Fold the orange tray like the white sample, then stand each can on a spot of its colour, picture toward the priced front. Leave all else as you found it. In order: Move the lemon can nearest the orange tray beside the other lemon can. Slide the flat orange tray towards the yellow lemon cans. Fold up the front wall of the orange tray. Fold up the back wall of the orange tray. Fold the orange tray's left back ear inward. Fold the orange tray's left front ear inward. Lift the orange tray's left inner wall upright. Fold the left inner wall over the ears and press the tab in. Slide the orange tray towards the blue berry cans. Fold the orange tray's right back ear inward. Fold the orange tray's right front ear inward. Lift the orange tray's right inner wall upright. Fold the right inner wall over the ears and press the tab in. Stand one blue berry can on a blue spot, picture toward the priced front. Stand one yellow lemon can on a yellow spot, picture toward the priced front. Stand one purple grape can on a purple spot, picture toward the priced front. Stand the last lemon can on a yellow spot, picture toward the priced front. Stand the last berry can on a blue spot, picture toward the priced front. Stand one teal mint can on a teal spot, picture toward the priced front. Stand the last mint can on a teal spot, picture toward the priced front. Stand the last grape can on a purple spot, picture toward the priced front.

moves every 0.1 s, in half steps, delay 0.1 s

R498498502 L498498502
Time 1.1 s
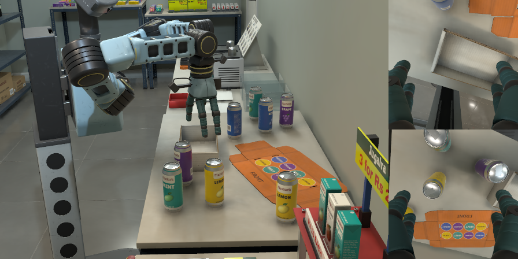C520 R500614564500600500466500594112t519434631i519566631m481566631r481434631e433561527 L500622657500600500534500406112t519566631i519434631m481434631r481566631e457579720

R498494502 L498494502
R498482502e502484500 L498482502e500484498
R498466500e502468500 L496466500e500468498
R496446500e500452500 L496446500e500450498
R496434500e500444500 L496434500e500442498
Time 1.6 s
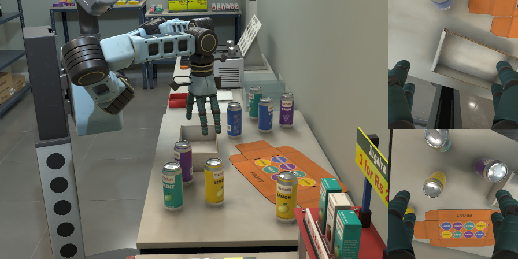C520 R500612564500600500466500594112t519434631i519566631m481566631r481434631e433559527 L500620657500600500534500406112t519566631i519434631m481434631r481566631e457578720

R496434502e502442500 L498434502e500440498
R498436502e502440500 L498436502e500440498
R498438502e502440500 L498440502e500442498
R498440502e502442500 L498440502e500442498
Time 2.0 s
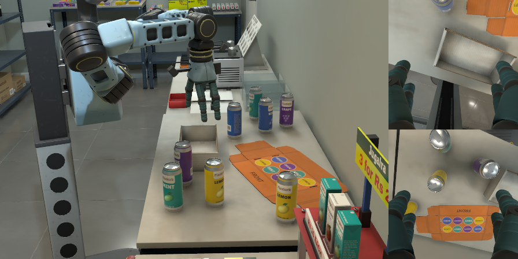C520 R500602564500600500466500594112t519434631i519566631m481566631r481434631e433551527 L500610657500600500534500406112t519566631i519434631m481434631r481566631e457569719

R496442502e502444500 L498444502e500444500
R496444502e502444500 L496444502e500444500
R496450502e502444498 L496452502e502448500
R498464502e502452498 L498464502e502458502
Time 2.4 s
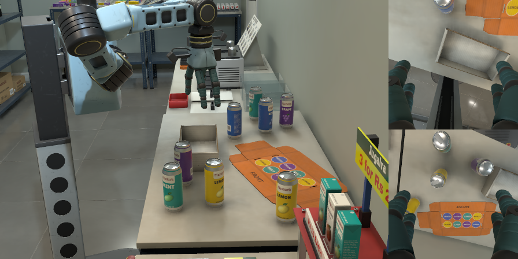C520 R500593564500600500466500594112t519434631i519566631m481566631r481434631e433542527 L500601657500600500534500406112t519566631i519434631m481434631r481566631e457560719

L498480502
hold
hold
hold
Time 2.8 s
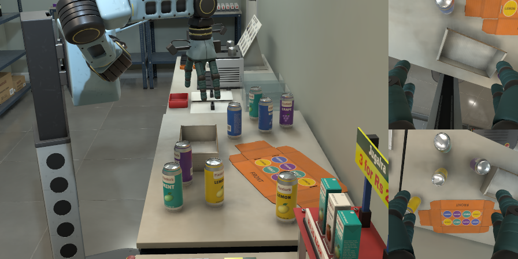C520 R500589564500600500466500594112t519434631i519566631m481566631r481434631e433536527 L500597657500600500534500406112t519566631i519434631m481434631r481566631e457554720

R538526475500518500500t500506500i500494500m500494500r500506500
R579554448500538498500t500512500i500488500m500488500r500512500
R615580425500554500500t500511500i500489500m500489500r500511500
R632592415500560498500t500511500i500489500m500489500r500511500
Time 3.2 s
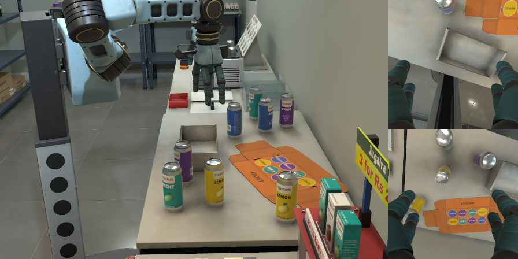C520 R506593560500600501476499597099t519443631i519558632m481558632r481442632e436536527 L499597657500600500534500406112t519566631i519434631m481434631r481566631e457554720

R636596413498562498500t500511500i500489500m500489500r500511500
R636598413498562498500t500511500i500489500m500489500r500511500
R634596413496564498500t500511500i500490500m500490500r500510500
R634598413498564498500t500511500i500490500m500490500r500510500 L496498502
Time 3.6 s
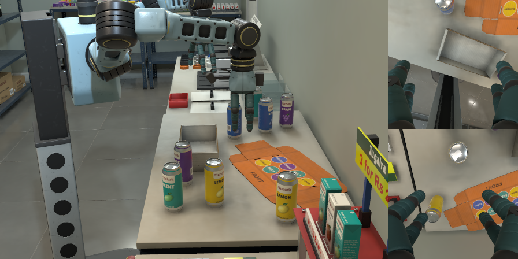C520 R528608547499600501508499600073t519456631i519545632m481545632r481455632e452540527 L500597657500600500534500406112t519566631i519434631m481434631r481566631e457554720

R628596412498562498500t500509500i500489500m500489500r500511500
R620592414498560498500t500505499
R592572433498546496500t500503499i500496499m500496499r500504499
R555544460t500504499i500496499m500496499r500504499
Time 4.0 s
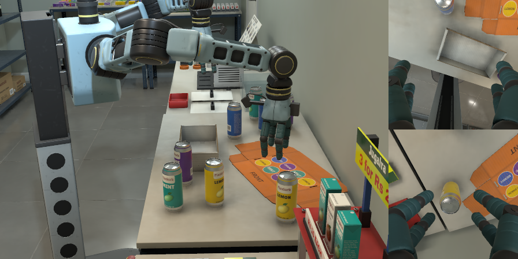C520 R548622533498600501539500592052t519467631i519535632m481535632r481465632e471551530 L500597657500600500534500406112t519566631i519434631m481434631r481566631e457554720

Rt500501501i500498500m500498500r500502500
R506504497498506496500t500500501i500499500m500499500r500501500
hold
hold
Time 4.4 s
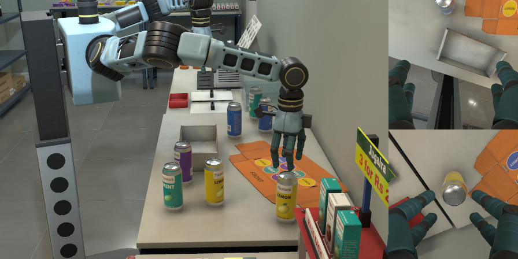C520 R553626530500600500547500588048t519468631i519532631m481532631r481468631e478553533 L500597657500600500534500406112t519566631i519434631m481434631r481566631e457554720

hold
hold
hold
hold
R492494501
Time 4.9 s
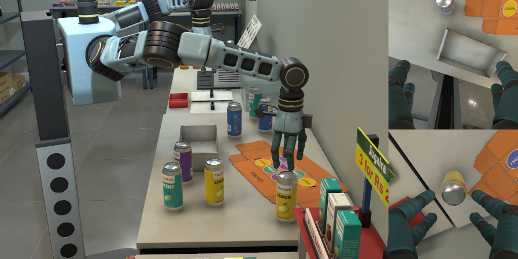C520 R553626530500600500547500588048t519468631i519532631m481532631r481468631e478553534 L500597657500600500534500406112t519566631i519434631m481434631r481566631e457554720

hold
hold
hold
hold
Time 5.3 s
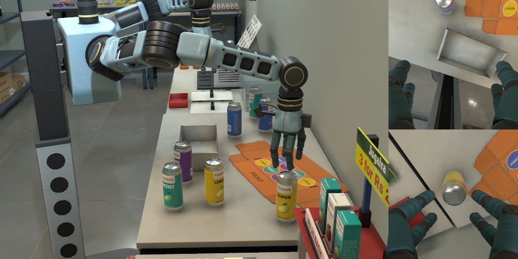C520 R553626530500600500547500588048t519468631i519532631m481532631r481468631e477553533 L500597657500600500534500406112t519566631i519434631m481434631r481566631e457554720

R496534504
R496568504500502500500
R496580504
R496568502
R496540502500502498500
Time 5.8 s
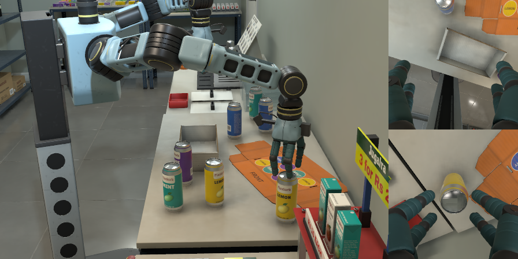C520 R552634530500600500548500588048t519468632i519532631m481532631r481468631e479555534 L500597657500600500534500406112t519566631i519434631m481434631r481566631e457554720

hold
hold
hold
hold
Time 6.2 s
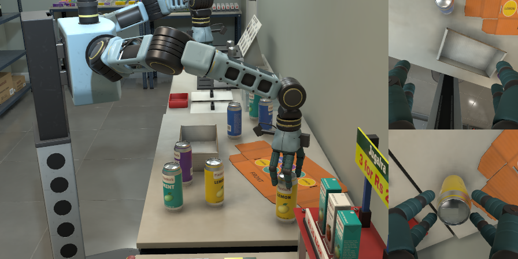C520 R552639530500600500549500587048t519468632i519532631m481532631r481468631e480557534 L500597657500600500534500406112t519566631i519434631m481434631r481566631e457554720

hold
Rt500511500i500489500m500489500r500511500
Rt500505499i500494499m500494499r500506499
Rt500504500i500496500m500496500r500504500
Rt500505500i500495500m500501500
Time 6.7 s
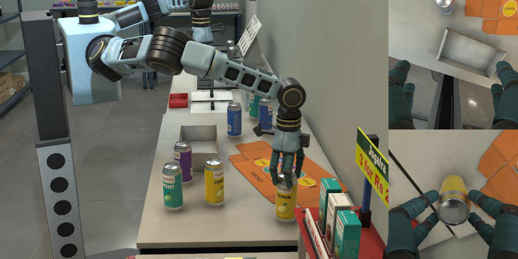C520 R552639530500600500549500587036t519474631i519527631m481528631r481473631e480557534 L500597657500600500534500406112t519566631i519434631m481434631r481566631e457554720

hold
Rt500501500i500499500
Rt500505498i500491498m500488498r500511498
Rt500510496i500484495m500480495r500518495
